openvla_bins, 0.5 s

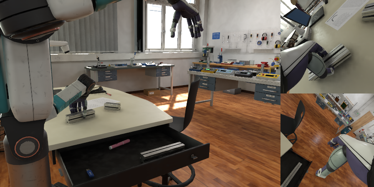R 179 -240 855, 0 98 21, 86 -11 50, 93, tips 15 -10 122, 21 103 119, 4 105 123, -13 105 119, -28 101 98. L -328 118 1162, 1 98 21, 68 15 -72, 35, tips 16 -19 121, 20 -69 123, 3 -69 122, -13 -69 119, -28 -67 108. Camera 477, 0 -98 -21

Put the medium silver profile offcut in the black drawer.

128 128 128 128 128 128 255 128 128 128 128 128 128 128 128 128 128 128 128 128 128 128 157 104 111 128 131 129 55 127 126 128 129 131 128 129 130 128 128 128 128 128 128 128
